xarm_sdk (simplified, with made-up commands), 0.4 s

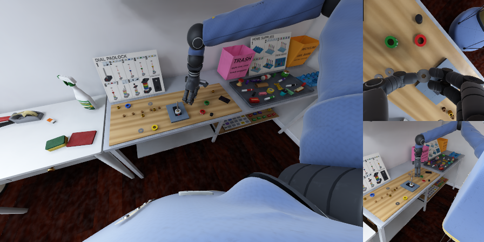R 688 -207 98, 0 1 -100, -74 68 1, 21, tips 0 -24 159, 15 20 160, -15 20 160. Base. Camera 129 -22 638, 60 -13 -79, -21 -98 0
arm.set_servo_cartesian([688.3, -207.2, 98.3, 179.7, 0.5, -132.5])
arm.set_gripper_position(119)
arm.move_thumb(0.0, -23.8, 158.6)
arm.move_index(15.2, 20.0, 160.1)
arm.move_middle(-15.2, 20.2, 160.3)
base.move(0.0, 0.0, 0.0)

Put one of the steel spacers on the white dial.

arm.set_servo_cartesian([680.0, -135.2, 143.9, 179.5, 0.3, -132.5])
arm.set_gripper_position(35)
arm.move_thumb(0.0, -19.8, 157.6)
arm.move_index(15.2, 17.4, 158.7)
arm.move_middle(-15.2, 17.2, 159.3)
